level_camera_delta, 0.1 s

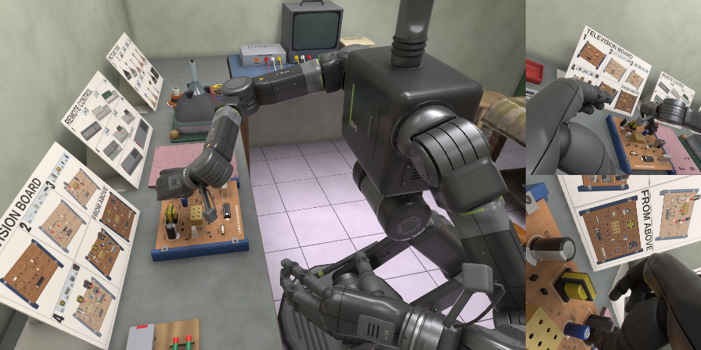R -242 592 702, -14 76 64, -98 0 -21, 22, tips 15 21 124, 15 73 126, 6 44 73, -10 40 64, -22 40 58. L 90 405 323, -23 26 94, 97 7 22, 96, tips 15 12 123, 21 -106 124, 4 -106 125, -13 -107 122, -28 -104 102. Base. Camera 685, 0 60 80, 100 1 0

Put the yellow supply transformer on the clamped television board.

R534483540495485498501t500500500i500500500m500500500r500500502l500500500 L500500501t500500500i500500500m500500500
